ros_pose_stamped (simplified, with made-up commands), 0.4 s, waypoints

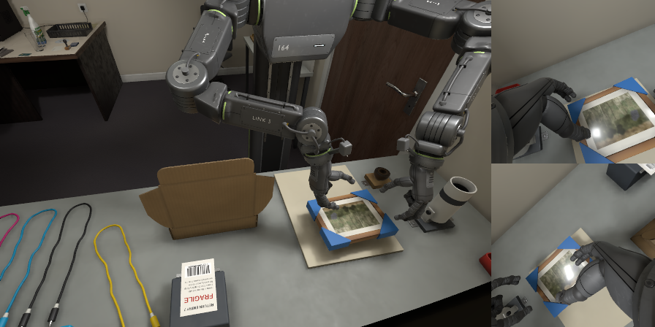R 536 -14 177, 13 81 -57, 34 -58 -74, 61, tips 13 3 105, 20 76 105, 5 76 105, -8 34 55, -18 33 50. L 573 110 155, -26 -35 -90, -94 -13 32, 61, tips 13 -3 105, 20 -76 106, 5 -76 106, -8 -34 55, -18 -33 50. Base. Camera 879 -330 650, -72 14 -68, 19 98 0
right_pose: {position: {x: 0.5362, y: -0.0139, z: 0.1768}, orientation: {x: -0.877, y: -0.125, z: -0.138, w: 0.442}}
right_gripper: {position: 0.0606}
right_thumb: {thumb_x: 0.0125, thumb_y: 0.0026, thumb_z: 0.1047}
right_index: {index_x: 0.0199, index_y: 0.0755, index_z: 0.1049}
right_middle: {middle_x: 0.0050, middle_y: 0.0760, middle_z: 0.1052}
right_ring: {ring_x: -0.0082, ring_y: 0.0336, ring_z: 0.0554}
right_little: {little_x: -0.0180, little_y: 0.0328, little_z: 0.0500}
left_pose: {position: {x: 0.5731, y: 0.1105, z: 0.1549}, orientation: {x: 0.750, y: -0.622, z: 0.013, w: 0.223}}
left_gripper: {position: 0.0609}
left_thumb: {thumb_x: 0.0128, thumb_y: -0.0025, thumb_z: 0.1046}
left_index: {index_x: 0.0201, index_y: -0.0760, index_z: 0.1056}
left_middle: {middle_x: 0.0054, middle_y: -0.0761, middle_z: 0.1057}
left_ring: {ring_x: -0.0081, ring_y: -0.0343, ring_z: 0.0550}
left_little: {little_x: -0.0181, little_y: -0.0330, little_z: 0.0498}
base: {forward: 0.0000, left: 0.0000, turn_left: 0.000}

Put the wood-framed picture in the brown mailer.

right_pose: {position: {x: 0.5360, y: -0.0136, z: 0.1767}, orientation: {x: -0.877, y: -0.126, z: -0.138, w: 0.442}}
right_gripper: {position: 0.0608}
right_thumb: {thumb_x: 0.0126, thumb_y: 0.0023, thumb_z: 0.1046}
right_index: {index_x: 0.0198, index_y: 0.0757, index_z: 0.1049}
right_middle: {middle_x: 0.0049, middle_y: 0.0762, middle_z: 0.1052}
right_ring: {ring_x: -0.0082, ring_y: 0.0336, ring_z: 0.0560}
right_little: {little_x: -0.0178, little_y: 0.0329, little_z: 0.0499}
left_pose: {position: {x: 0.5551, y: 0.1021, z: 0.1639}, orientation: {x: 0.846, y: -0.409, z: 0.080, w: 0.332}}
left_gripper: {position: 0.0611}
left_thumb: {thumb_x: 0.0129, thumb_y: -0.0030, thumb_z: 0.1046}
left_index: {index_x: 0.0201, index_y: -0.0763, index_z: 0.1060}
left_middle: {middle_x: 0.0053, middle_y: -0.0763, middle_z: 0.1057}
left_ring: {ring_x: -0.0081, ring_y: -0.0343, ring_z: 0.0542}
left_little: {little_x: -0.0179, little_y: -0.0331, little_z: 0.0498}
base: {forward: -0.0002, left: 0.0000, turn_left: 0.000}
